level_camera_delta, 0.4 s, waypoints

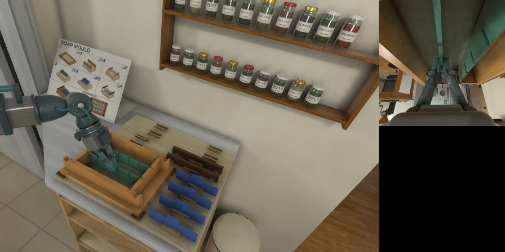R -182 568 494, 42 89 -20, 43 0 90, 3. Camera 639, 8 60 80, 99 -13 0

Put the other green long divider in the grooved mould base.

R500502500500500500523
